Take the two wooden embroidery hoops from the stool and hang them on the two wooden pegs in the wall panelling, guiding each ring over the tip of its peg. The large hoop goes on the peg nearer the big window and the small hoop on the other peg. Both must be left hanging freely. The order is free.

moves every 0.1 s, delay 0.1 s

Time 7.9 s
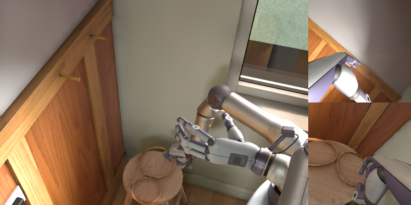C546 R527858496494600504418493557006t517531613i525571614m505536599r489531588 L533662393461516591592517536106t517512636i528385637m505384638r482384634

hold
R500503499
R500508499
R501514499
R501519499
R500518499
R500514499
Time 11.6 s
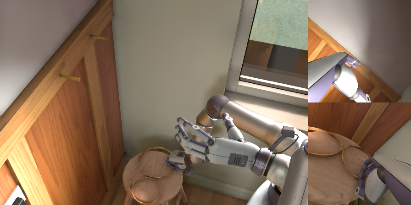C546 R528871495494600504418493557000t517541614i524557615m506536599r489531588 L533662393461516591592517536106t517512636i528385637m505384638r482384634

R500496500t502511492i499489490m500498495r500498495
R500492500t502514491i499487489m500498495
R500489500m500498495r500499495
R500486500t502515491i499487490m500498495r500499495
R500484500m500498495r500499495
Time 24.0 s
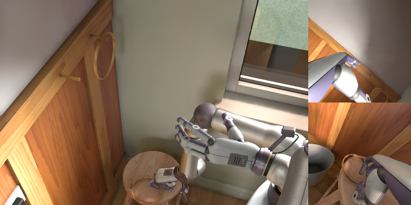C546 R511865464493600502404492525007t517530613i525571614m506536598r489530588 L533662393461516591592517536106t517512636i528385637m505384638r482384634

hold
hold
hold
R500502500
R499505500
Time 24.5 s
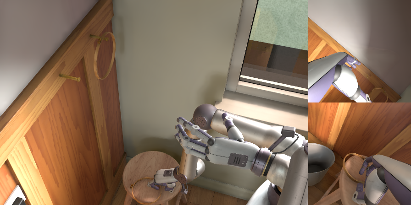C546 R511866464494600502403493525007t517530613i525571614m505536598r489530588 L533662393461516591592517536106t517512636i528385637m506384638r482384634

R499506500
R500505500
R500505500
R500505500
R500506500
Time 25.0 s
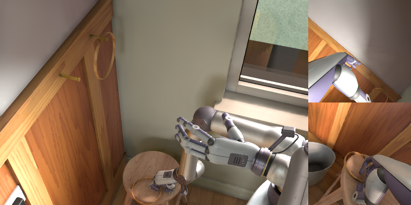C546 R511869464494600502403493525007t517530613i525571614m505536598r489530588 L533662393461516591592517536106t517512636i528385637m505384638r482384634

R500506500
R500505500
R500505500
R500500500
Rt500500501
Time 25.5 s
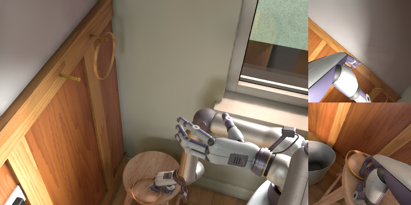C546 R511871464494600502403493525007t517530612i525571614m505536598r489530588 L533662393461516591592517536106t517512636i528385637m506384638r482384634

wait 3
Rt501501500
Rt501502500i500498500
Rt500505500i499495500
Rt500505500
Ri500495500
Ri500495500
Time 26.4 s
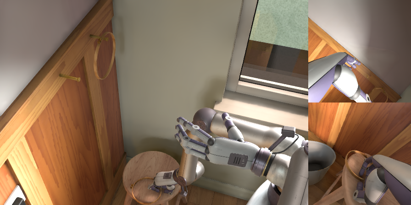C546 R511871464494600502403493525001t517534613i525567614m506536598r489530588 L533662393461516591592517536106t517512636i528385637m505384638r482384634

Rt500502500i500495500
Rt500503500i500495500
Rt500503500i500495500
Rt500504500i500495500
Rt500504500i500496500
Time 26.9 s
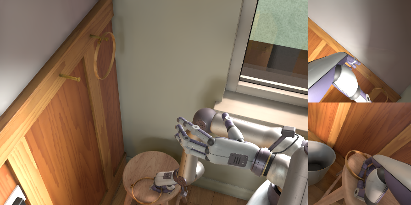C546 R511871464494600502403493525000t517538613i524559614m506536598r489530588 L533662393461516591592517536106t517512636i528385637m505384638r482384634

Rt500504500i500497500
Rt500500499i500498499
Rt501505495i499493494m500499497r500499496
Rt502511492i499488490m500498495r500498495
Rt502514491i499488489m500498495r500498495
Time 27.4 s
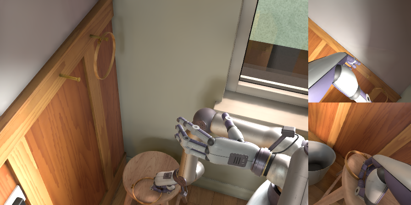C546 R511871464494600502403493525000t517540613i523556614m505536598r489530588 L533662393461516591592517536106t517512636i528385637m505384638r482384634

R500499500t502514491i499487490m500498495r500499495
R500498500t502514491m500498495r500499495
R500495500m500498495r500499495
R500492500t502514491m500499495r500499495
R500489500m500499495r500499495
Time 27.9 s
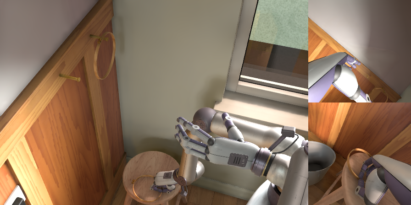C546 R511870464494600502403493525000t517542613i523555613m506533589r489528579 L533662393461516591592517536106t517512636i528385637m506384638r482384634

R500486500m500499495r500499495
R499484500m500499495r500500496
R500483500m500499495r500501497
R500488500
Rm500501497r500501498
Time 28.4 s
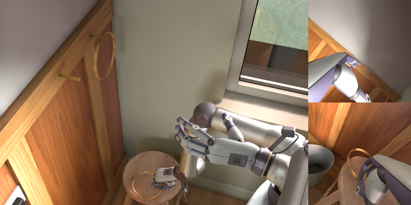C546 R511862464493600502403493525000t517542613i523555614m506531581r489527572 L533662393461516591592517536106t517512636i528385637m506384638r482384634

R500500500
hold
hold
R497493500500500502500
R494484500501500504500
R490473499502501507500
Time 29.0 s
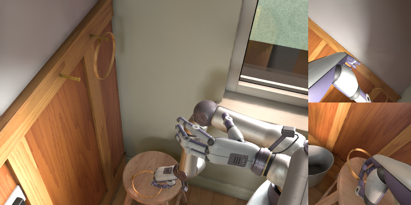C546 R511860464492600502404492525000t517542613i523555614m505532579r489528570 L533662393461516591592517536106t517512636i528385637m506384638r482384634

R486463499503501509500
R483456498504500511500
R482453498504501512500
R482452498504501512500
R482452499504500512500
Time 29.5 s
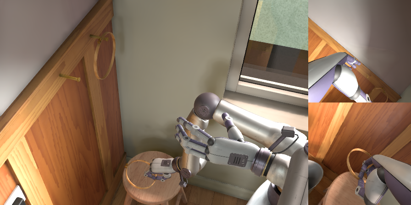C546 R502839464475596509407474525000t517542613i523555614m506532579r489528570 L533662393461516591592517536106t517512636i528385637m506384638r482384634

R483452499503500513500
R483452498503501513500
R482452498504501513500
R482453499504500512500
R483453499503500512500
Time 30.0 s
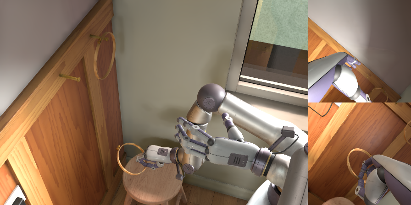C546 R491812464453587516416451523000t517542613i523555614m506532579r489528570 L533662393461516591592517536106t517512636i528385637m506384638r482384634

R483453498503501513500
R483453498504501513500
R483453498504500513500
R483452499504500514500
R483452498504501514500
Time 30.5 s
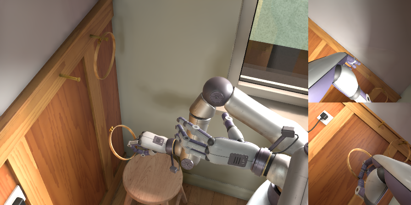C546 R481785463435572522430431520000t517542613i523555614m506532579r489528570 L533662393461516591592517536106t517512636i528385637m506384638r482384634

R482453499504501513500
R482454499504500513500
R482453499503500513500
R481452498503501514500
R481453499504501514500
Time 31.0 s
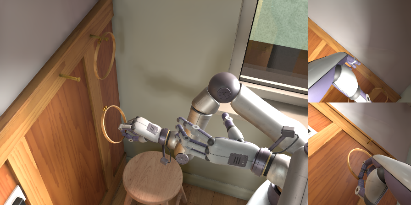C546 R471758463419552528450415514000t517542613i523555614m506532579r489528570 L533662393461516591592517536106t517512636i528385637m505384638r482384634

R480455500504501513500
R479455501504501514500
R478456501504501514500
R478461501503501513500
R478465502503500512500
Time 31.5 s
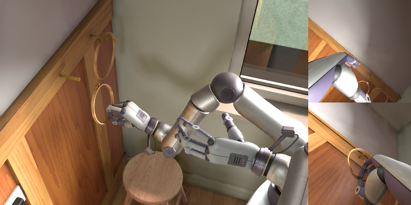C546 R459732464410528533473404508000t517542613i523555614m506532579r489528570 L533662393461516591592517536106t517512636i528385637m505384638r482384634

R477473504503500510500
R476479506502501507500
R476487507501501504500
R475495507
R476502508
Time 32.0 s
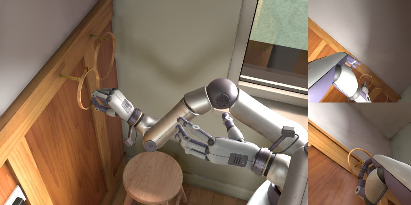C546 R446717466407512534489401504000t517542613i523555614m506532579r489528570 L533662393461516591592517536106t517512636i528385637m506384638r482384634

R478505507
R484507505
R491509502
R497506501
hold
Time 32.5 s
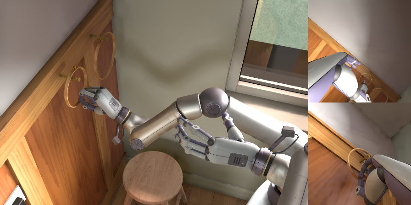C546 R436719470407511534489401504000t517542613i523555614m506532579r489528570 L533662393461516591592518536106t517512636i528385637m506384638r482384634

hold
hold
R500501500
R499503501
R499504502
R500505502
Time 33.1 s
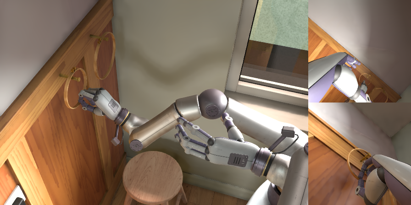C546 R435720470407512534489401504000t517542613i523555614m506532579r489528570 L533662393461516591592517536106t517512636i528385637m506384638r482384634

R500505501
R499506500
R500505500
R500505500
R500505500
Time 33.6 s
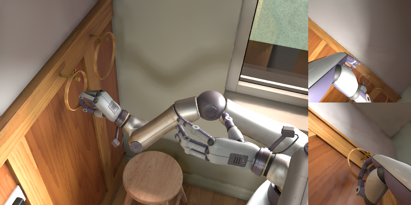C546 R435723470407512534489401504000t517542613i523555614m505532579r489528570 L533662393461516591592517536106t517512636i528385637m505384638r482384634

R500505500
R500505500
R500500500
hold
hold
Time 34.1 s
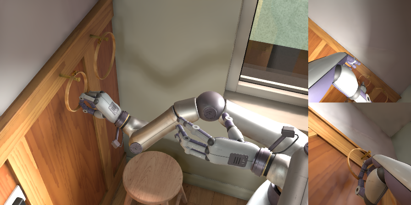C546 R435725470407512535489401504000t517542613i523555614m505532579r489528570 L533662393461516591592517536106t517512636i528385637m505384638r482384634

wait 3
Rt501511493i499490493
Rt501504498i500497498
Rt500499500i500501500
Rt500498500i500501500
Rt500497501i500502499
Rt500497501i500502499
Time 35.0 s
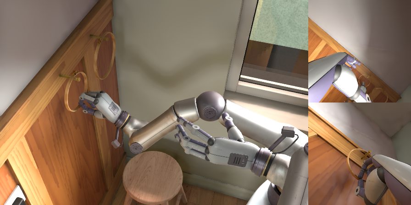C546 R435725470407512534489401504000t517540613i524557614m505532579r489528570 L533662393461516591592517536106t517512636i528385637m506384638r482384634

Rt500495500i501507500m500500503r500500503
Rt500490499i501513501m500502510r500501510
Rt500492499m500502510r500501512
Rt500497499i501507500m500503510r500502511
Rm500502509r500502508
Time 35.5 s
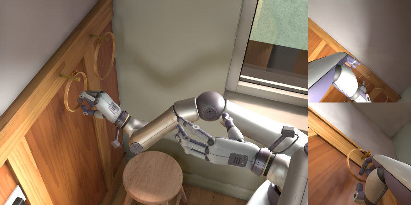C546 R435725470407512534489401504005t517530613i525570614m505534588r489529581 L533662393461516591592517536106t517512636i528385637m506384638r482384634

Rm500502508
R501500499t500497500i500503500m500501506r500501503
R506499497t500493503i501508500
R514497495t500491504i501510500
R523497493499499498500t500494503
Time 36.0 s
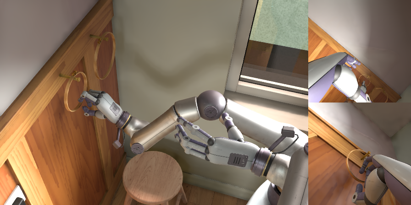C546 R437724469407512534489401504014t517526614i525577614m506536598r489531588 L533662393461516591592517536106t517512636i528385637m505384638r482384634

R530497490499499495500
R536498489498499492500
R537499488497499490500
R537500489497498489500
R534501490497498490500
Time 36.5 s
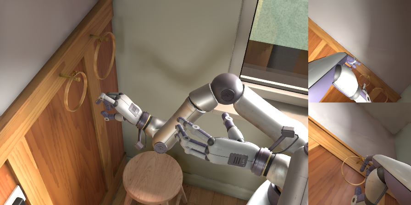C546 R455724463408524532477403507020t517522616i526582614m506536598r489531588 L533662393461516591592517536106t517512636i528385637m506384638r482384634

R526501493497499492500
R517501494498499494500
R509501497
R503500499
hold
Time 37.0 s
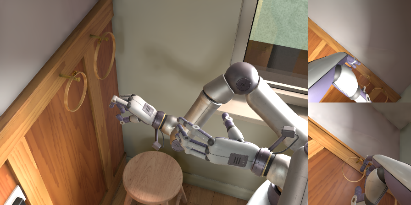C546 R466725460411535529466406510020t517522616i526582614m506536598r489531588 L533662393461516591592517536106t517512636i528385637m506384638r482384634

hold
hold
hold
hold
hold
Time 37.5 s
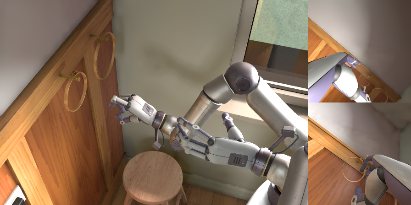C546 R466725460411535529467406510020t517522616i526582614m505536598r489531588 L533662393461516591592517536106t517512636i528385637m506384638r482384634

hold
hold
hold
hold
hold
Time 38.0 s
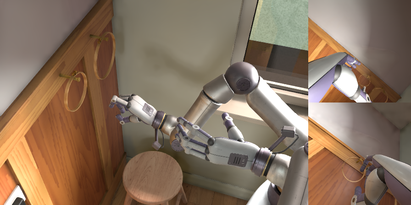C546 R466725460411535529467406510020t517522616i526582614m506536598r489531588 L533662393461516591592517536106t517512636i528385637m505384638r482384634

done
